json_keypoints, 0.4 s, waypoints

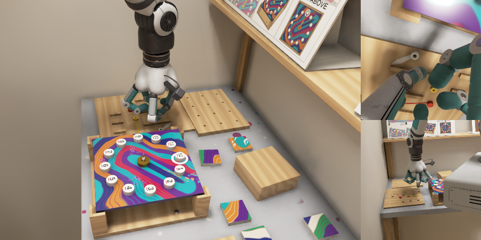R 524 -245 54, 0 0 -100, 3 100 0, 21, tips 0 0 146, 26 -8 108, 16 22 108, -16 22 108, -25 -9 108. Base. Camera -54 -497 510, 77 25 -59, 35 -94 5
{"arm": {"points": [524.0, -244.0, 174.5, 523.3, -264.8, 54.6, 524.5, -224.3, 54.4], "thumb": [0.0, 0.2, 146.0], "index": [25.7, -8.4, 108.3], "middle": [16.2, 22.1, 108.2], "ring": [-15.9, 22.1, 108.0], "little": [-25.2, -8.6, 108.0]}, "base": [0.0, 0.0, 0.000]}

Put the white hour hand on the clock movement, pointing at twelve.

{"arm": {"points": [526.1, -255.4, 170.7, 518.5, -274.0, 50.7, 533.9, -236.6, 50.7], "thumb": [0.0, -0.1, 146.1], "index": [25.3, -8.1, 108.3], "middle": [15.5, 21.5, 108.9], "ring": [-16.0, 22.3, 107.9], "little": [-25.3, -8.7, 107.9]}}
